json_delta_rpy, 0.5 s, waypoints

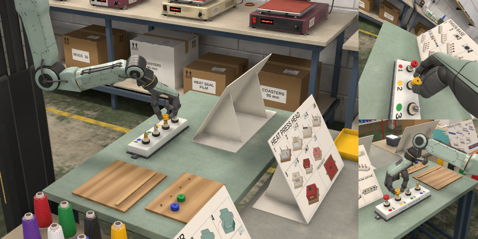R 456 265 98, -1 0 -100, 44 90 -1, 20, tips 19 37 148, 31 76 150, 8 77 149, -13 49 71. Base. Camera 1587 -1248 988, -52 74 -43, 82 57 -2

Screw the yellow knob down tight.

{"arm": {"position": {"x": -0.6, "y": 0.8, "z": -0.4}, "rotation": {"roll": 0.3, "pitch": -0.3, "yaw": -33.5}, "grip": 0.05, "thumb": {"thumb_x": 1.8, "thumb_y": 9.9, "thumb_z": -2.4}, "index": {"index_x": -1.2, "index_y": -5.7, "index_z": -1.8}, "middle": {"middle_x": -0.1, "middle_y": -3.9, "middle_z": -1.7}, "ring": {"ring_x": 0.0, "ring_y": 2.9, "ring_z": -3.6}}, "base": {"forward": 0.1, "left": -0.1, "turn_left": 0.0}}
